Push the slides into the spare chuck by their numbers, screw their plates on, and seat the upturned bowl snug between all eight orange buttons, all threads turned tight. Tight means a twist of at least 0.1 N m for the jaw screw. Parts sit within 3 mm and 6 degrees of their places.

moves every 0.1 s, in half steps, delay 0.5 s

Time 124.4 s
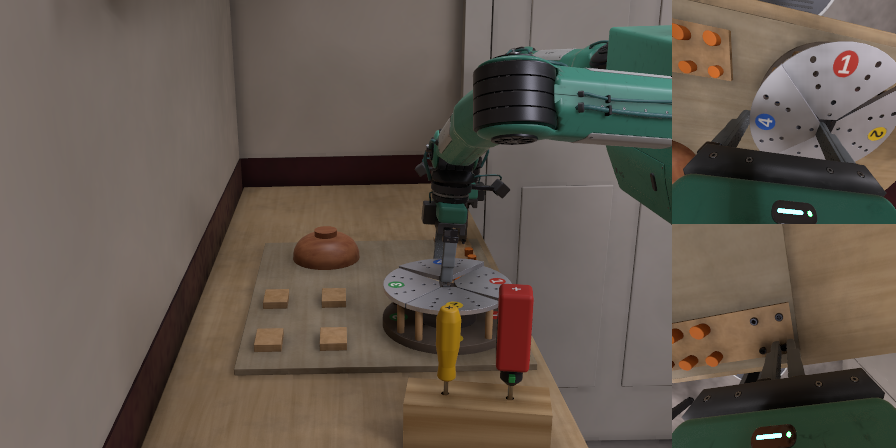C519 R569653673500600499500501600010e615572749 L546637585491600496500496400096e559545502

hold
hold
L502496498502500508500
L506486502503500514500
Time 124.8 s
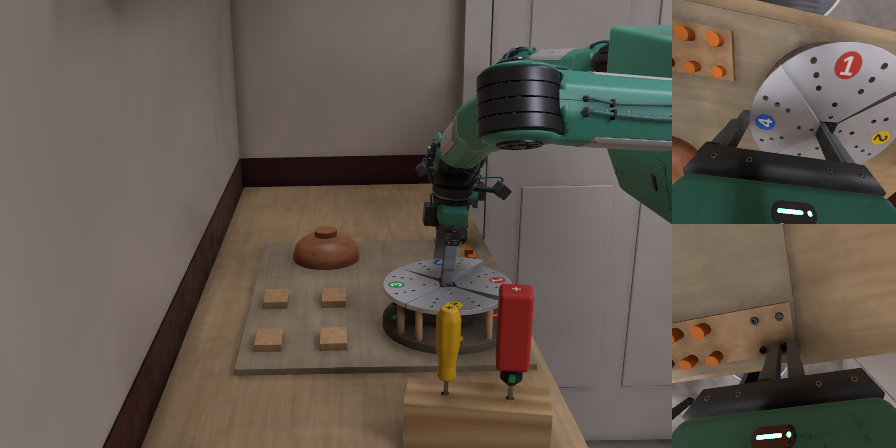C519 R569653673500600500500500600010e615572749 L546637585490600500500500400096e559547500

L517480513499500512500
L527480523494500506500
R502498500500500500500 L527486523492500502500e492480542
L523492517494500500500
R502498498 L512496507
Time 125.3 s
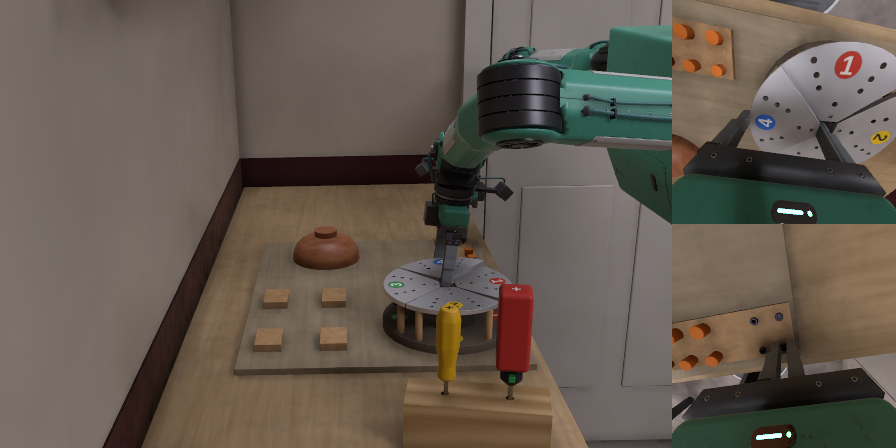C519 R569653673500600500500500600010e615572749 L546637585486599501500501400096e559546499

hold
L502498496500500500500
hold
hold
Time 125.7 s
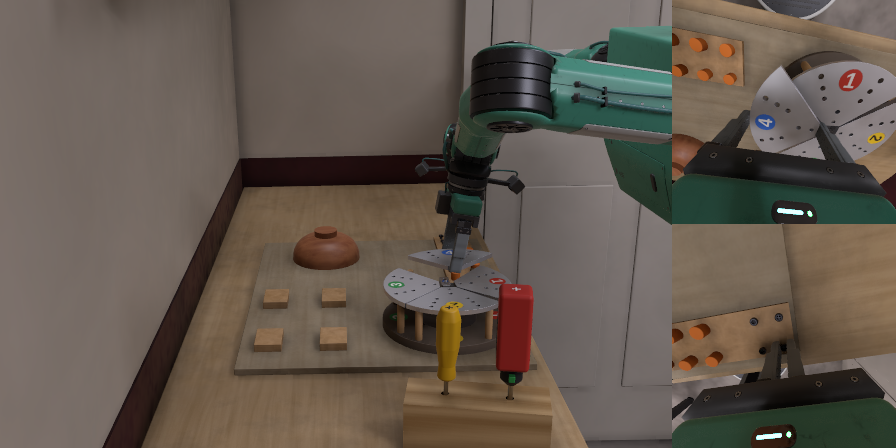C519 R569653673500600500500500600010e615573749 L551634590482598497500497400096e558542506

hold
hold
L487500487500500502500
L475504475
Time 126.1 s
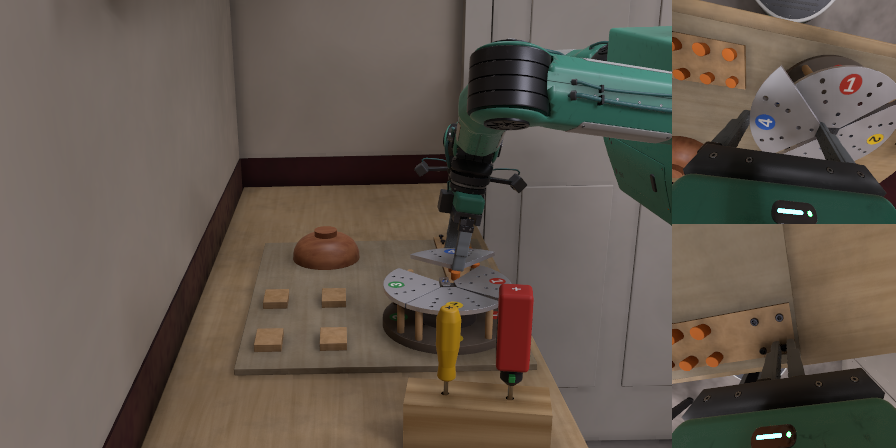C519 R569653673500600500500500600010e615573749 L552634590483598496500496400096e558542508

L477508475500502502500
L485510483
L493508488
L500506492
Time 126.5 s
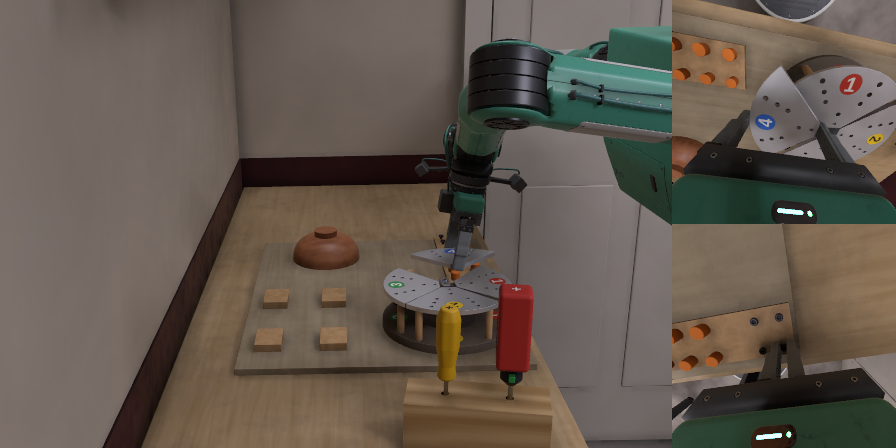C519 R569653673500600500500500600010e615573749 L552634591483598496500496400096e558542508

L502504494
L502506496502500502500
L504506500508500502500
L504506500510500499500
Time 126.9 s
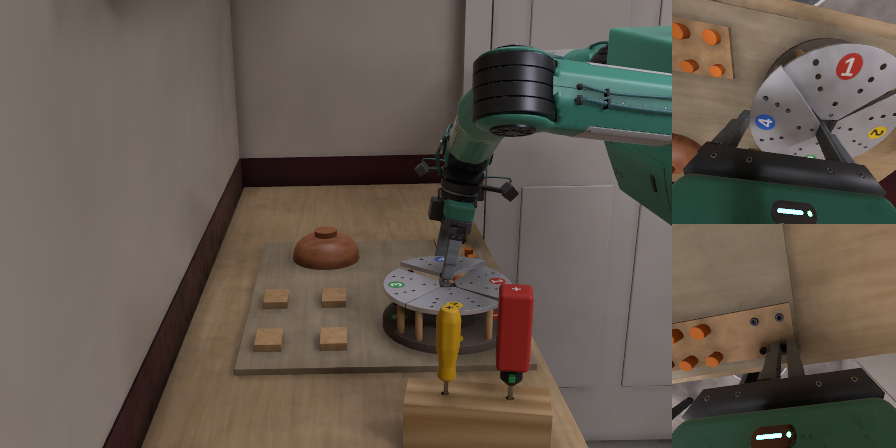C519 R569653673500600500500500600010e615573749 L546636586481598496499496400096e559543504

hold
L504508498504500500500
hold
hold
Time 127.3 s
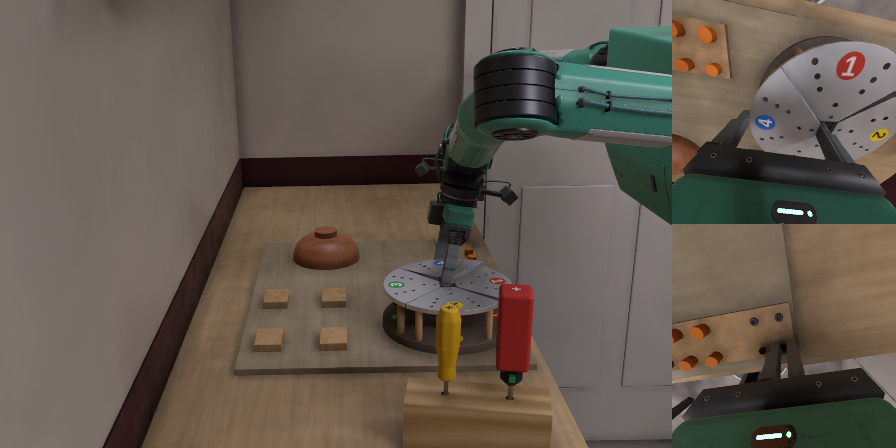C519 R569653673500600500500500600010e615573749 L546637585481598498499498400096e559544503

L504496500502500506500
L506486502503500512500
L517480511499498512500
L527480521492500506500
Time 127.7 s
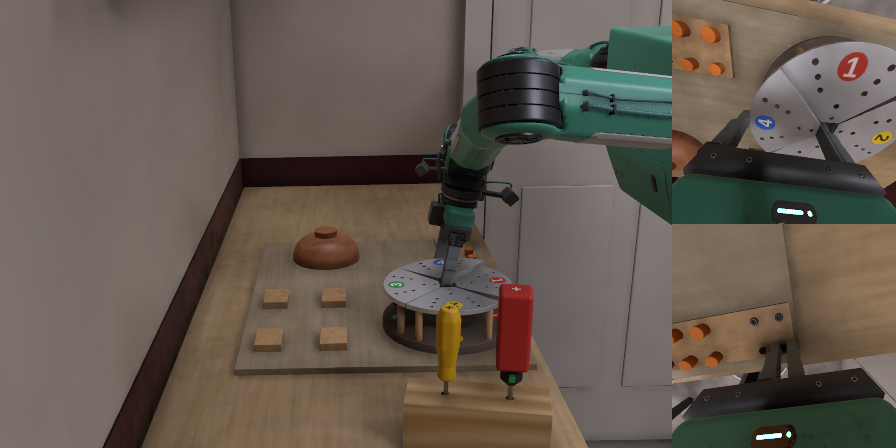C519 R569653673500600500500500600010e615573749 L546637585480598501499501400096e559545500

L529486525492500502500
L521492519494500500500
L512496507
hold
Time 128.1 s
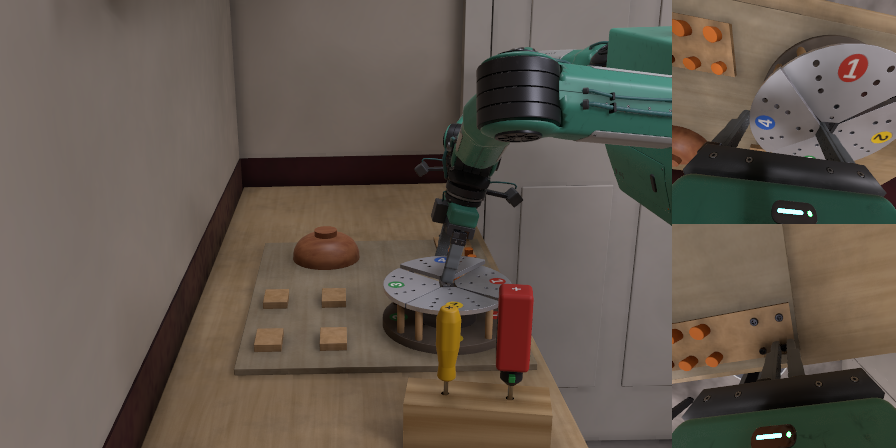C519 R569653673500600500500500600010e615573749 L547636586475597501499501400095e559544500

hold
hold
hold
hold
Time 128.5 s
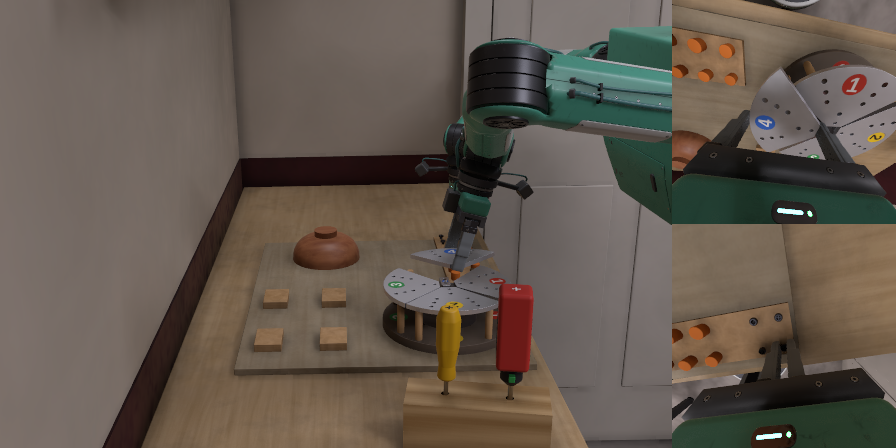C519 R569653673500600500500500600010e615573749 L552634591473596496499496400095e558542509

hold
hold
L502498500
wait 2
L502498498
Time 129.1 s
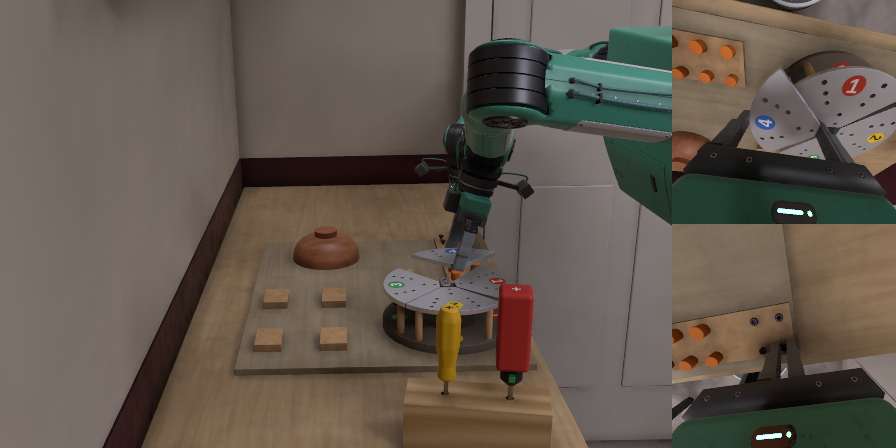C519 R569653673500600500500500600010e615573749 L552634591474596496499496400095e558542509

hold
L493498490500500502500
L479500477
L475506473500500502500e505496478
L479510477
L489510485500500502500
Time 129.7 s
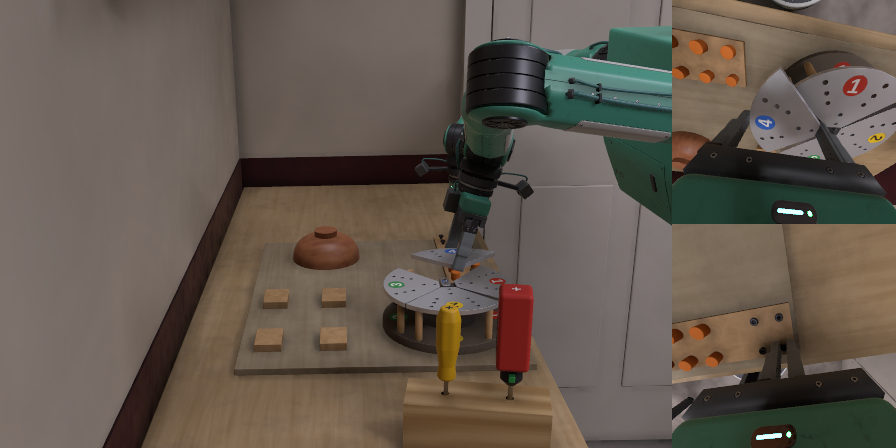C519 R569653673500600500500500600010e615573749 L552634591474596496499496400095e558542509

L497508490
L502504494
L502504496502500502500
L502506498506500502500
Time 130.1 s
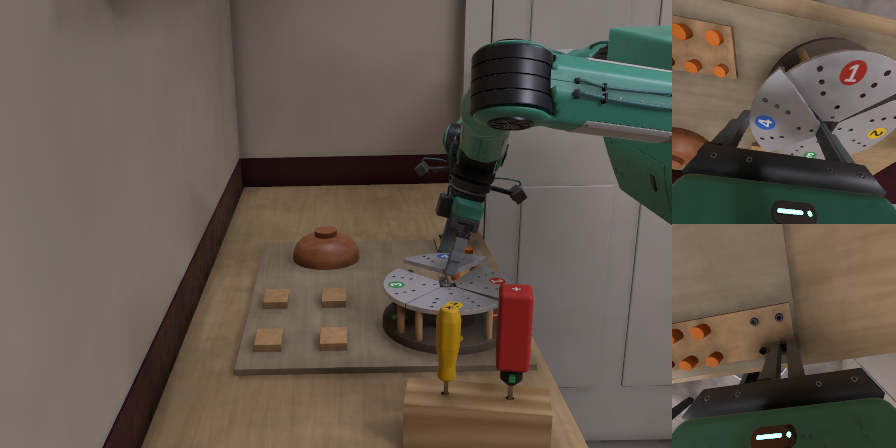C519 R569653673500600500500500600010e615573749 L547635587473596496499496400095e558541506

L502508498510500501500
L504508498508500500500
hold
hold
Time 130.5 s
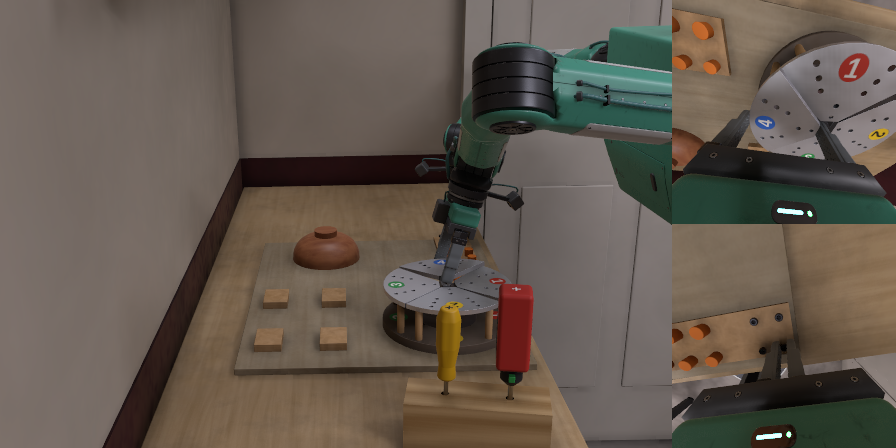C519 R569653673500600500500500600010e615573749 L546637585472596497499496400096e558542504

hold
L504498498504500506500
L506486500505500514500
L517482511499498512500
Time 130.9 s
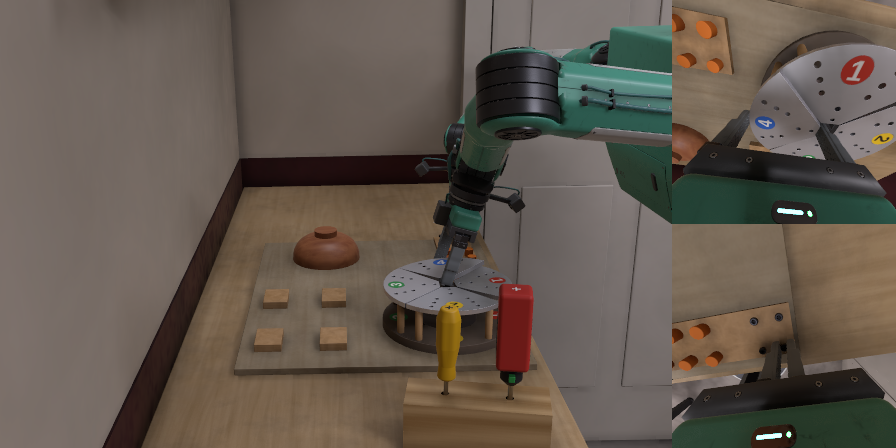C519 R569653673500600500500500600010e615572749 L546637585471596501500501400096e559544501

L527482523492500506500
L527486525492500502500
L521492517494500500500
L512496507
hold
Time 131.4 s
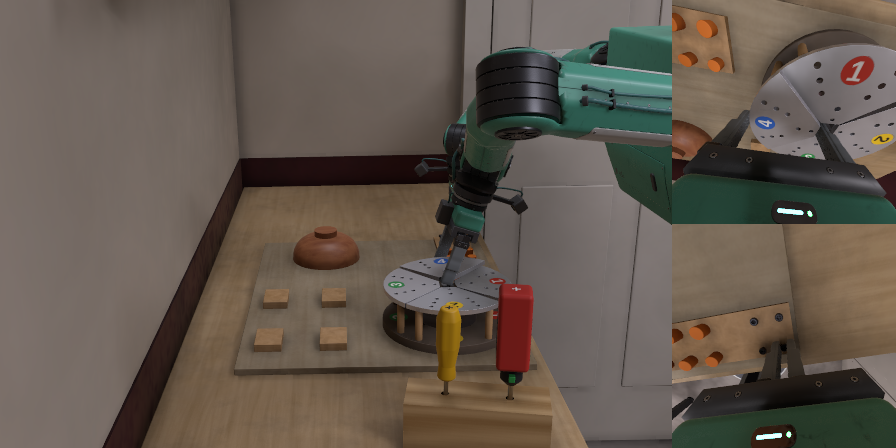C519 R569653673500600500500500600010e615573749 L546637585466594503499503400095e559543501

hold
hold
hold
L486500495496500502500
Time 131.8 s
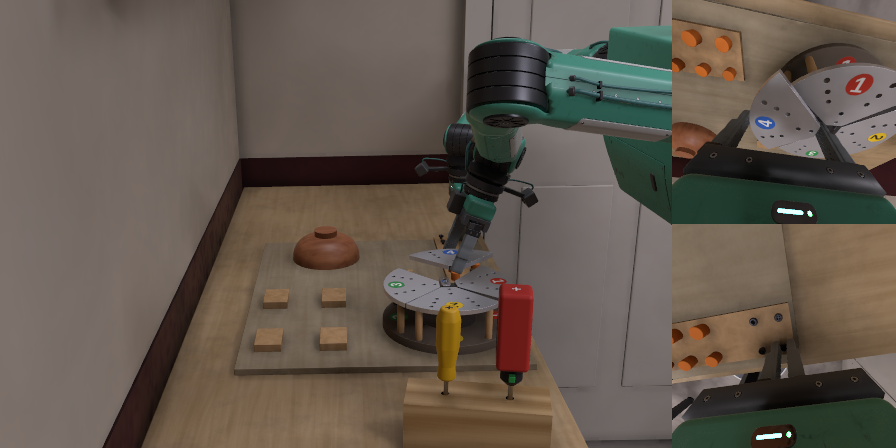C519 R569653673500600500500500600010e615573749 L551634590464593498500498400095e557541510

L469506490492500502500
L473512489494500502500
L490516493496500502500
L500510492
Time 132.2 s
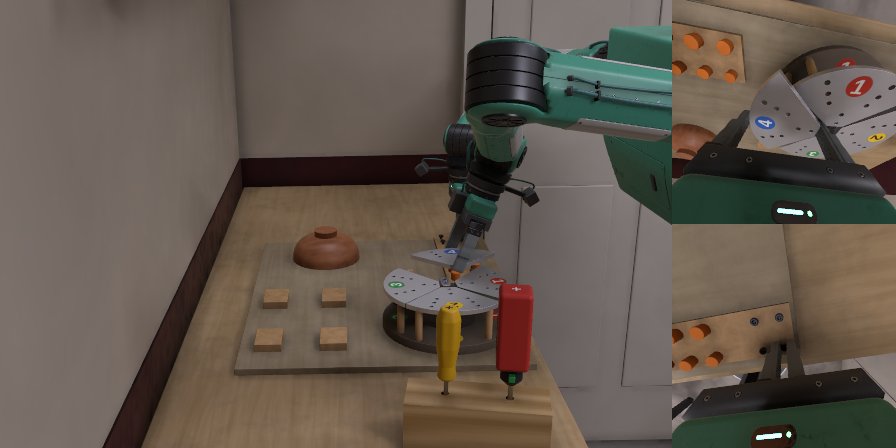C519 R569653673500600500500500600010e615573749 L552634591464593497500497400095e557541510

L503502488
L503498486500502500500
L503496486
L501498486502502500500
